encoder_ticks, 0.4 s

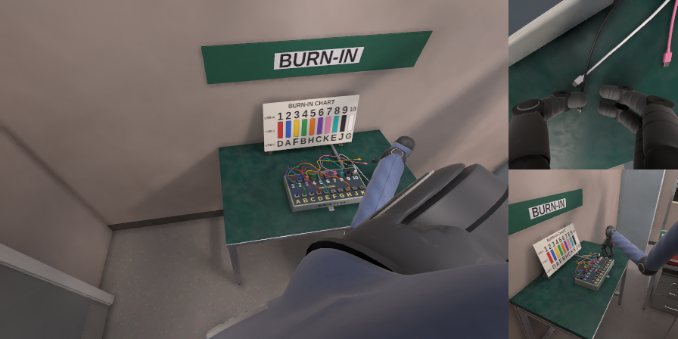R joints 8 21 67 76 11 -97 -23, 332 -967 11, 1 -2 -100, 55 -84 3, 17, tips 0 -21 158, 15 19 160, -15 19 160. Torso joints 943. Base. Head -35 50. Camera 117 -54 954, 52 -36 -77, -57 -82 0
2135,2288,2808,2913,2176,950,1790,17,0,-21,158,15,19,160,-15,19,160,943,0,0,2048,1651,2618

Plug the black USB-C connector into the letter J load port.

2136,2286,2809,2909,2176,956,1790,18,0,-20,159,15,20,160,-15,19,160,943,0,0,2048,1652,2617
